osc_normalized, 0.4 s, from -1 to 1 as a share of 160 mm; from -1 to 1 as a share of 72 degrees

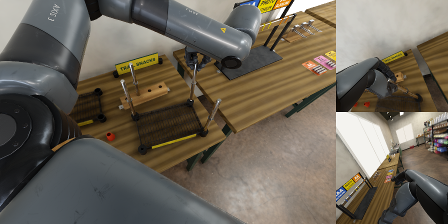R 466 -345 410, 59 61 -53, 72 -69 0, 96, tips 17 -13 122, 29 106 123, 6 107 125, -18 107 121. L 549 148 257, 2 2 -100, -27 -96 -2, 6, tips 16 -36 123, 25 -58 125, 6 -57 124, -13 -42 57. Base. Camera 111 33 643, 47 25 -85, 47 -88 0

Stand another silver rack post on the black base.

[0.000, 0.000, 0.000, 0.000, 0.000, 0.000, -1.00, 0.000, 0.000, 0.000, 0.000, 0.000, 0.000, 0.000, 0.000, 0.000, 0.000, 0.000, 0.000, -0.003, 0.013, -0.053, 0.000, 0.000, 0.000, 1.00, 0.000, 0.000, 0.000, 0.000, 0.000, 0.000, 0.000, 0.000, 0.000, 0.000, 0.000, 0.000, 0.000, 0.000, 0.000]
